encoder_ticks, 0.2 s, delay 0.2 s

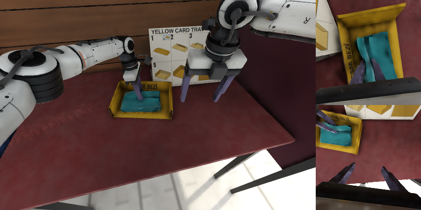R joints 106 37 -94 105 -81 90 -112, 458 -142 182, 10 0 -99, 0 -100 0, 100. L joints 89 4 -110 33 114 -75 -68, 630 88 28, -1 -15 -99, -100 6 0, 28. Torso joints 328. Base. Head 0 49. Camera 148 0 494, 66 0 -75, 0 -100 0
3259,2468,973,3242,1121,3068,769,100,3058,2094,799,2420,3349,1196,1272,28,328,0,0,2048,2047,2602

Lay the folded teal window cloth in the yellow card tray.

3259,2469,973,3243,1121,3068,770,100,3067,2095,804,2422,3348,1186,1274,45,328,0,0,2048,2047,2601
